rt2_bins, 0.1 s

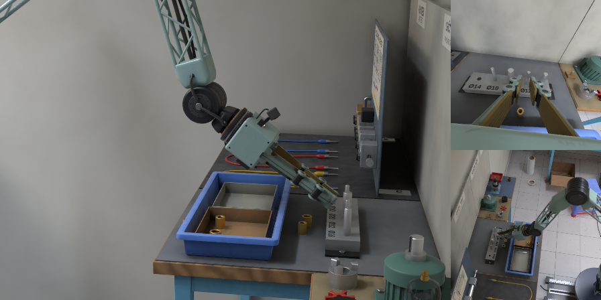R 1007 -85 96, 81 -8 -58, -9 -100 2, 22. Camera 974 -1686 609, -11 96 -25, 99 12 1

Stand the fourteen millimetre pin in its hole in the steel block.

0 121 131 129 129 143 128 223
